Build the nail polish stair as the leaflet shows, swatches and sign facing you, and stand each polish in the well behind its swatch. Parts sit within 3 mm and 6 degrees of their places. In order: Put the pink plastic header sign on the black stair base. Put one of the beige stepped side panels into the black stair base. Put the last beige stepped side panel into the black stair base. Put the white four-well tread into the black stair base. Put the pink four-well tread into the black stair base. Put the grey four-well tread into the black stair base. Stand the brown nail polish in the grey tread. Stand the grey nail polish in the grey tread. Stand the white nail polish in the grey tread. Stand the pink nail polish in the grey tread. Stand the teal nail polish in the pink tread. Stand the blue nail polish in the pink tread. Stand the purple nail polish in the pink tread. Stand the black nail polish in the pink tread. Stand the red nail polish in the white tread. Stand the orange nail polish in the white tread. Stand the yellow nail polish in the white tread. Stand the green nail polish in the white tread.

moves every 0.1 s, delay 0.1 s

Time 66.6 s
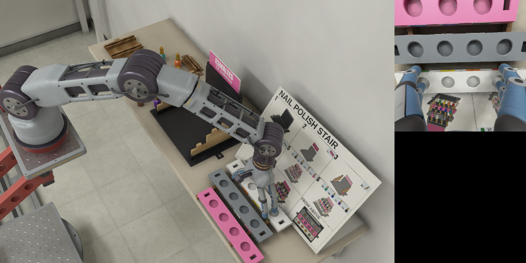C550 R544800432494600496448500585126t519419643i518580643m482580643r482420643e465699458

R499507500
R499506500
hold
Rm500499501
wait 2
R499503500t500507503i500497502m500496502r500503502
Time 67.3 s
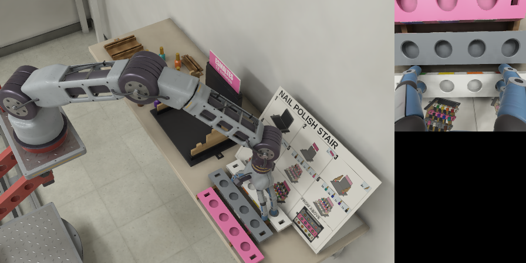C550 R544801432495600496448500585126t519419643i518580643m482581643r482419643e465699458

R499500500t500511504i500493504m500493504r500507504
Rt500512503i500490503m500490504r500510504
Ri500489502m500487503r500513503
R500502501i500496501m500488503
Ri500497500m500503499r500509502
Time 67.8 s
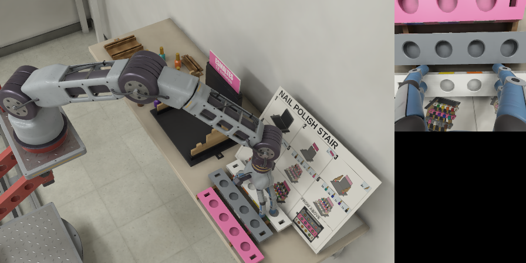C550 R544801432494600496448500585120t519432647i518568647m482576644r482425644e464699458

Rt500499500i500495501m500489504r500511504
Rt500506503i500474504m500468507r500531507
Rt500523505i500452501m500444505r500554505
Rt500535503i500440492m500429498r500570498
Rt500527501i500458492m500432499r500567499
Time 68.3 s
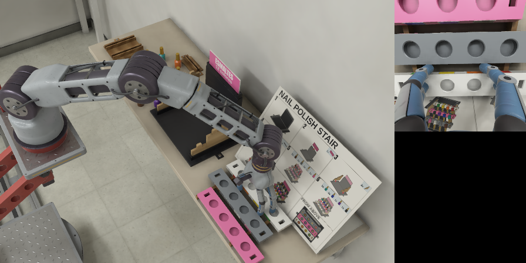C550 R544800432494600496448500585055t519454652i518525649m482574645r482427645e464699458

Rt500479495i500541498m500490502r500508502
Rt500470495i500557502m500490502r500509502
Rm500488502r500511502
Rm500486503r500513503
Rm500484504r500515504
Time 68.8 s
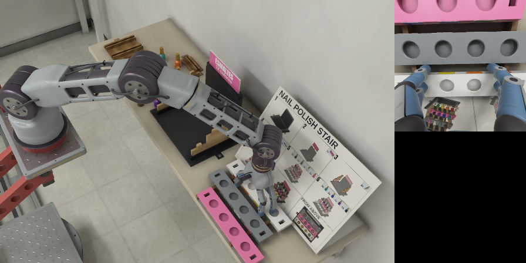C550 R544801432494600496448500585114t519434647i518564647m482575644r482425644e464699458

Rt500499500m500482504r500517504
Rm500481505r500518505
R500499500m500479505r500520505
R500494500m500477505r500522505
R496485502m500476505r500523505
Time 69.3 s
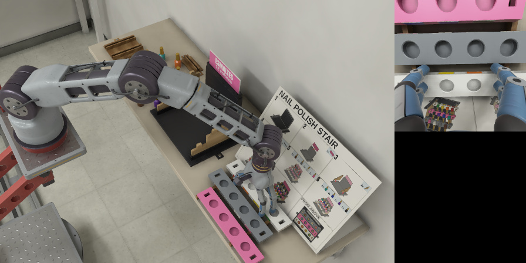C550 R544800432494600496448500585117t519433646i518566646m482574644r482426644e464699459

R489472505m500475505r500525505
R480463509m500473506r500526506
R472459514501500499500m500472506r500528506
R465460519m500470506r500529506
R462463524m500469506r500531506
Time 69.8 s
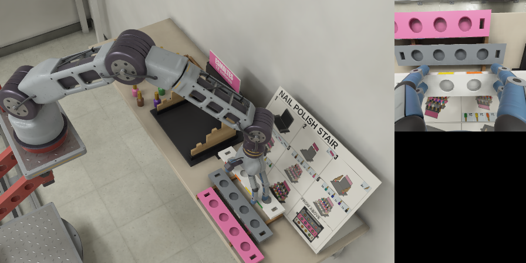C550 R533783438495600497448500585117t519433646i518566646m482574644r482426644e454679462

R461470530m500467506r500533506
R461478537500500500500m500466506r500534506
R461486541m500464506r500536506
R463493544m500463506r500537506
R464498545501500500500m500461506r500539506
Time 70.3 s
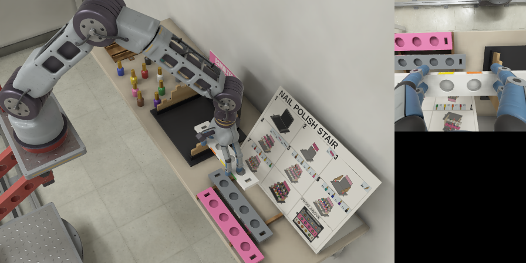C550 R514773456496600496448501585117t519433646i518566646m482574644r482426644e438659473

R465501546m500460506r500540506
R465503546m500459505r500541506
R466506547m500457505r500543505
R465508546501500500500m500456505r500544505
R465511546m500454504r500545505
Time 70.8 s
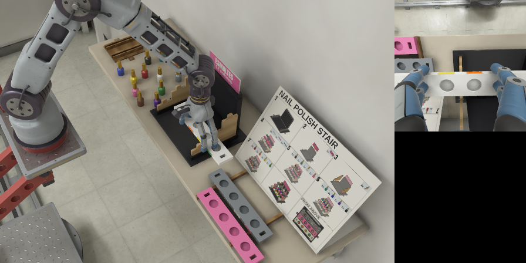C550 R497776480497600497448501585117t519433646i518566646m482574644r482426644e428650484

R467513544m500453504r500547505
R469515542500500500500m500452504r500548504
R474516535m500451504r500549504
R482517524501500499500m500450504r500550504
R491515513
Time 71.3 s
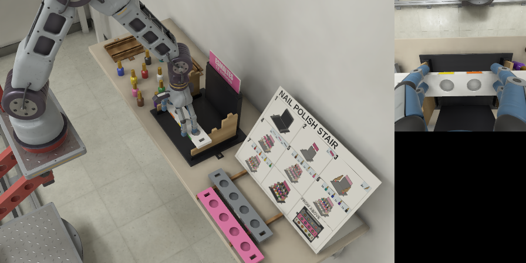C550 R483783499497600497448501585117t519433646i518566646m482574644r482427644e424648493

R496510505
hold
R500501500
hold
hold
hold
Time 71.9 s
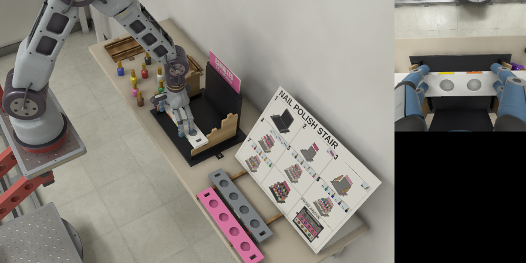C550 R482786500498600498448501585117t519433646i518566646m482574644r482427645e425649493

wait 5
R500499500
hold
hold
hold
R500500500
R500503500
R501505499
R501505499
R500503500
R500503500
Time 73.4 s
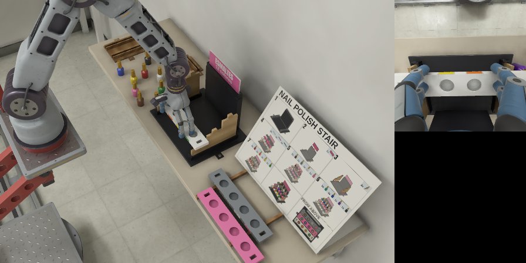C550 R482788500498600498448501585117t519433646i518566646m482574644r482427645e427650494

R500503500
R500503500
R500503500
R500503500
R500504500
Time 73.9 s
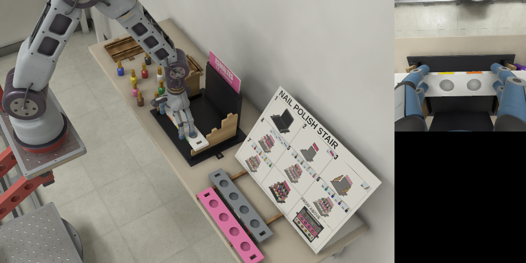C550 R482789500498600497448501585117t519433646i518566646m482573645r482426644e427650494

R500500500
hold
hold
R500500500
hold
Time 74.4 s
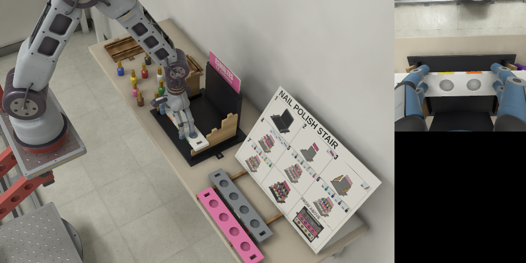C550 R482789500498600497448501585117t519433646i518566646m482573645r482426644e427650494

hold
R499496501
R499493501
R500493500
R501495500
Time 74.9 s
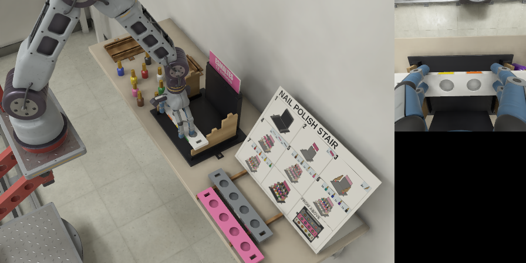C550 R482787500498600498448501585117t519433646i518566646m482573645r482426644e426650494

R500497500
hold
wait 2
R500500500
R500502501
R499503501
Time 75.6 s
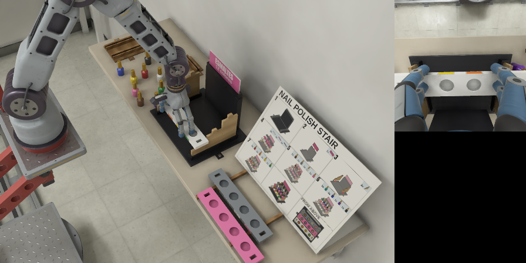C550 R482787500498600498448501585117t519433646i518566646m482573645r482426644e426649494

R499503501
R500502500
R501503500
R500503500
R500500500500500500500
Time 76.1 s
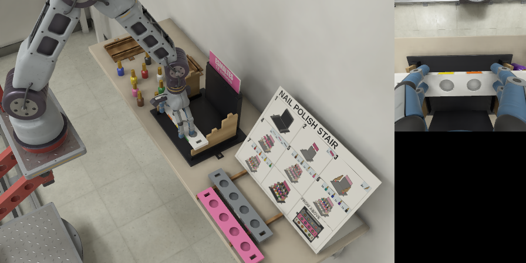C550 R482788501498600499448500585117t519433646i518566646m482573645r482426644e427650494

hold
R500500500499500500500
hold
hold
hold
R500498500
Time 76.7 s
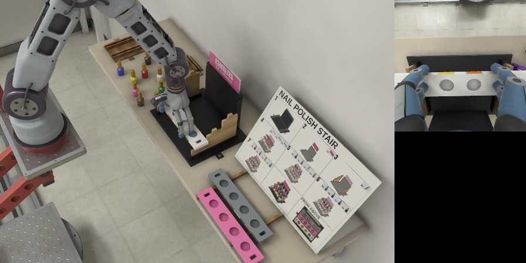C550 R482788501497600498448500585117t519433646i518566646m482573645r482426644e426650494

R500496500
R500495500
hold
R500498500
hold
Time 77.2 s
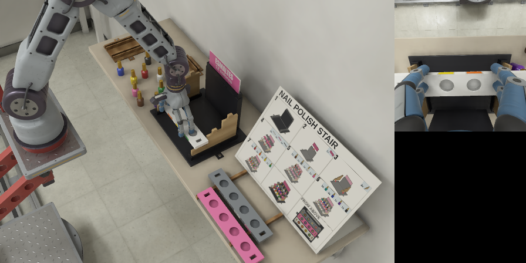C550 R482787501498600498448501585117t519433646i518566646m482573645r482426644e425649494

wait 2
R500500500
R500501500
R501503499
R501504499
R501504499
R500504500
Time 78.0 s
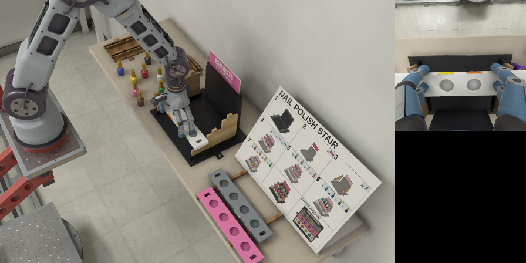C550 R482788500497600498448500585117t519433646i518566646m482573645r482426644e427650494

R500503500
R500503500
R500502500
R500503500
R500503500
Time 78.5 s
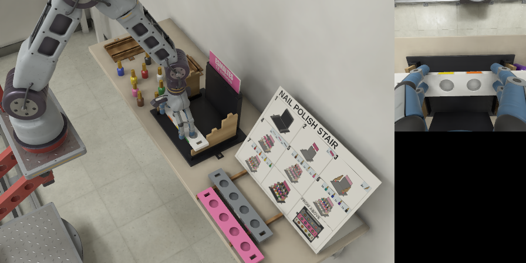C550 R482789500498600498448501585117t519433646i518566646m482573645r482426644e428651494

R500504500
R500504500
R500505500
R500505500
hold
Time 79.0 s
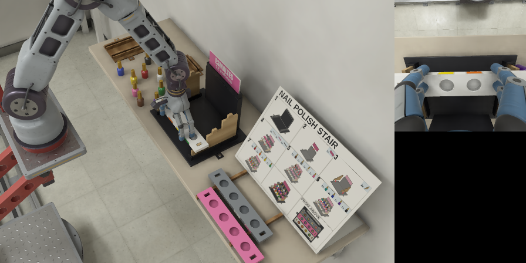C550 R482792500497600498448501585117t519433646i518566646m482573645r482426644e430652494

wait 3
R500501500
hold
hold
Rt500497500i500504500m500496502r500505502
Rt500493500i500507500m500499503r500502503
Rt500490499i500510499m500502502r500498502
Rt500490496i500510496m500505499r500495499
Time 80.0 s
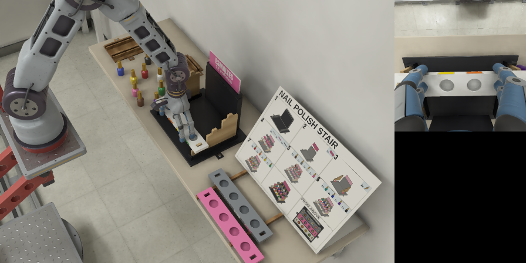C550 R482792500498600498448500585126t519426646i518574646m482576645r482424645e430652494

Rt500490494i500510494m500509495r500491495
Rt500489493i500511493m500513491r500487491
Rt500489493i500512492m500516488r500485490
Rt500489492i500512492m500513490r500488491
Rt500489491i500513492m500511493r500489493
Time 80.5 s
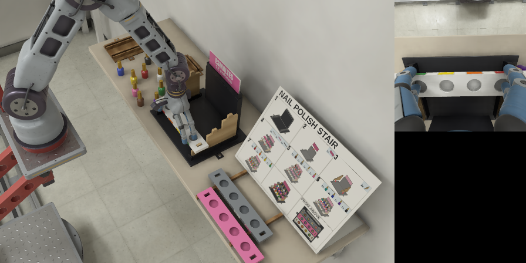C550 R482793500498600498448501585126t519410636i518590636m482593634r482408635e430652494

Rt500489491i500513492m500510494r500490493
Rt500493494
Ri500504497m500503498
hold
R500497499t500503503i500496503m500495503r500504503
R500492499t500507506i500492505m500492505r500508505
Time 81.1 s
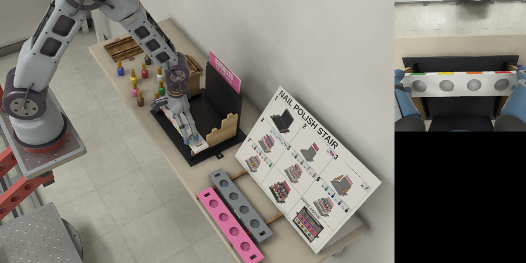C550 R482792500498600498448501585126t519399627i518602629m482602629r482399630e430652494

R500485499500502500500t500510508i500489507m500489506r500512507
R501479499500506500500t500511508i500488507m500489507r500512508
R502476497500511500500t500511508i500489507m500489507r500511507
R504477493500516500500t500510508i500493505r500505504
R506480489500519501500t500503503i500495504m500495504r500505504
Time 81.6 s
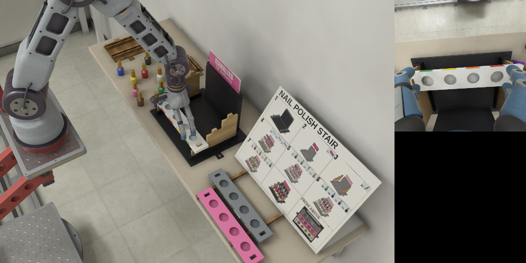C550 R483783499498600498457501590126t519414639i518587639m482587639r482415640e423648492

R507483486500520501500t500504502i500495503m500495503r500504503
R509486483499520501500t500501500i500497501m500499501r500503501
R509489481499520500500t500509504i500488505m500489505r500513505
R511492480500519500500t500499500i500499501m500499501r500501501
R510494479500519500500t500502501i500496502m500494503r500505503
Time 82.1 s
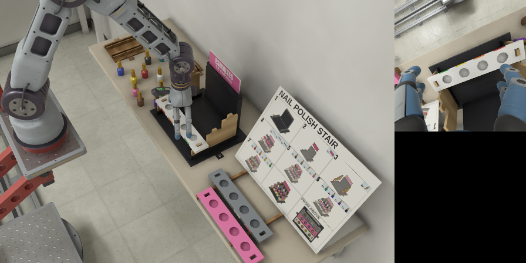C550 R487776491496600499491501600126t519422644i518578643m482579643r482424644e422647488

R511496479500520501500t500498500i500502500m500501500r500496499
R511497479500520500500t500499499i500502499m500502499r500497498
R511499479500520500500
R511499479500520500500t500499499m500502499
R511500478500520500500
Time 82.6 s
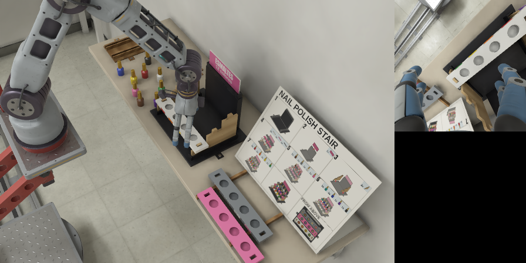C550 R492774481496600501525500597126t519420643i518580643m482580643r482420643e424648483

R511500478500519500500
R511501479500519500500
R511501479500520500500
R510502479500520500500
R511502478500520500500
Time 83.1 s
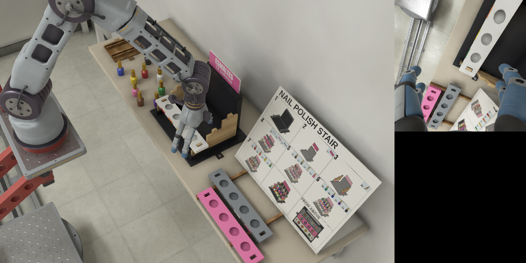C550 R497774470496600503557500582126t519419643i518580643m482580643r482419643e428651477

R511503479500519501500
R511503478500519500500
R511504479500520500500
R510503479499520500500
R511503479499520500500
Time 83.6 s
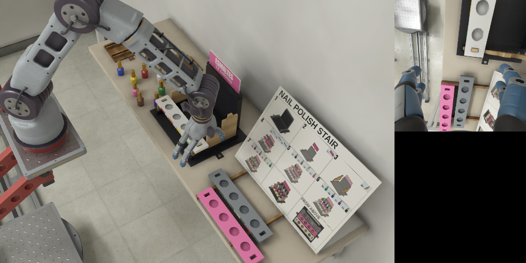C550 R503776459497600504581500558126t519419643i518580643m482580643r482419643e433655471

R510504479500519500500
R511504479500519500500
R511505479500520500500
R511505479500520500500
R511504478500520500500
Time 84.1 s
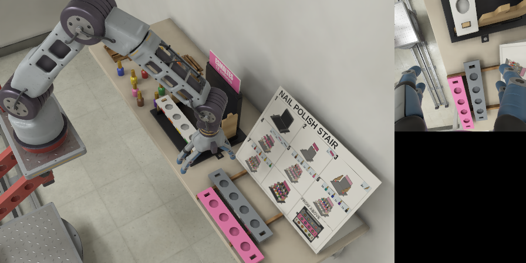C550 R508778448498600505596501527126t519419643i518580643m482580643r482419643e437659466

R510504479500519500500
R510504479500520499500
R510505479500520499500
R511505479500520500500
R511506479500519500500
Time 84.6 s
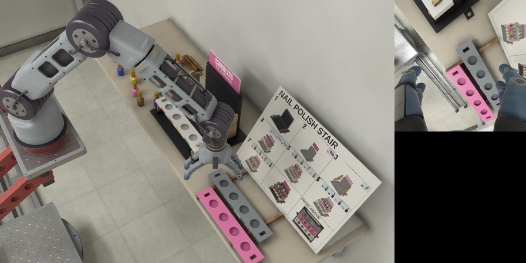C550 R513780437500600506600500492126t519419643i518580643m482580643r482419643e440664460

R511506479500519500500
R510506480500520499500
R510506479500520499500
R510506479500520500500
R511507479500519500500
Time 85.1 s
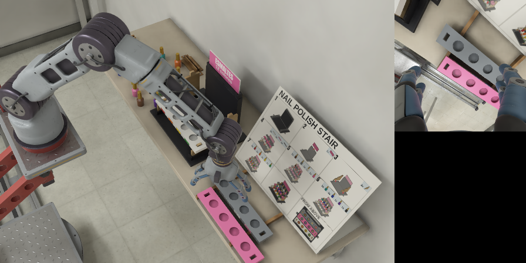C550 R518783427502600506591500459126t519419643i518580643m482580643r482419643e444670454

R510507480500519500500
R510507480500520499500
R510508480500520500500
R510509480499520500500
R510511482499519500500
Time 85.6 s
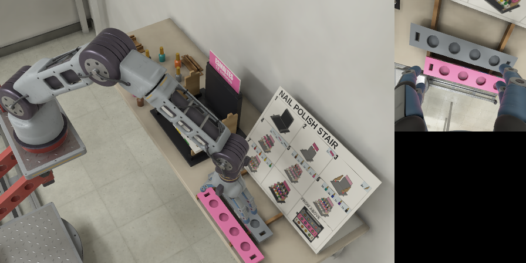C550 R523787416504600505572501430126t519419643i518580643m482580643r482419643e448677448

R509512484500518499500
R507513486500515499500
R505514489500509499500
R503513494500504500500
R501509497
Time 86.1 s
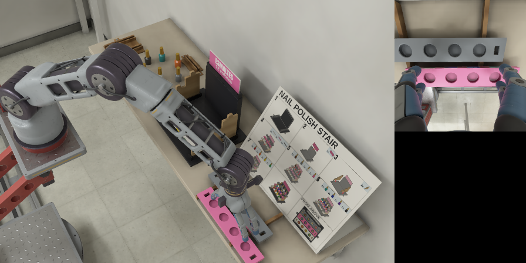C550 R527793409506600504552500415126t519419643i518580643m482580643r482419643e451684444

R500504500
hold
hold
hold
R500505500
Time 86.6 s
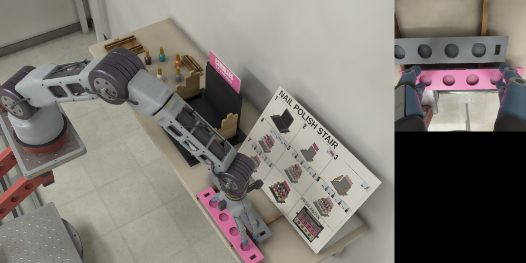C550 R527795409506600504552500415126t519419643i518580643m482580643r482419643e451684444

R499510500
R499516500
R499516500
R499513500
R499507500
